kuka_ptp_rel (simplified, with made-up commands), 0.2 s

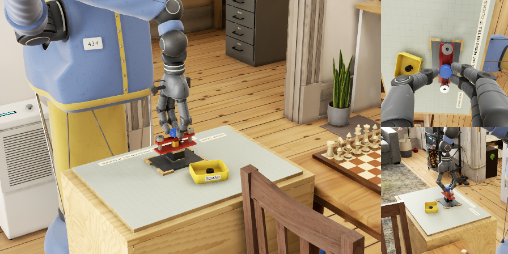R joints 124 18 -117 108 -66 25 -6, 704 -2 122, 0 -1 -100, -100 -7 0, 24, tips 0 -24 175, 15 24 177, -15 22 177. Torso joints 526. Camera 2249 -754 894, -81 42 -41, 47 88 -1

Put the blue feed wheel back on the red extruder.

PTP_REL {A1 1.47, A2 -0.07, A3 0.13, A4 -0.18, A5 -0.23, A6 1.56, A7 -0.14}
GRIP(63.7)
SET_thumb({thumb_x 0.0, thumb_y -20.9, thumb_z 1.1})
SET_index({index_x 0.0, index_y 21.4, index_z 0.1})
SET_middle({middle_x 0.0, middle_y 19.1, middle_z 1.1})
